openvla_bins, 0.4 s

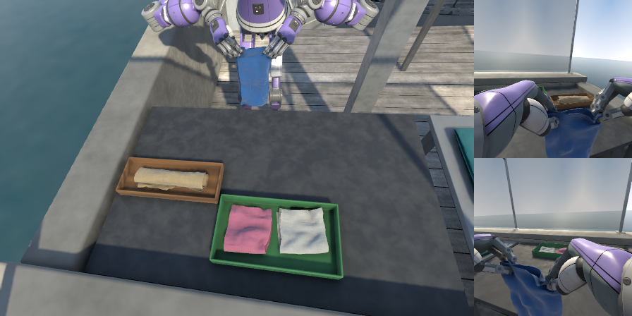R 9 -402 939, 68 59 44, -15 69 -71, 0, tips 11 39 125, 21 49 125, 5 53 127, -12 47 122. L 114 -396 923, -60 50 63, 15 -70 70, 0, tips 17 -47 121, 22 -59 126, 4 -57 124, -13 -53 122. Base. Camera 1647, -11 -52 -85

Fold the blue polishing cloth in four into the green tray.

129 145 154 133 126 130 0 128 128 128 128 128 128 128 128 128 128 128 128 129 145 154 130 129 126 0 128 128 128 128 128 128 128 128 128 128 128 128 128 128 128
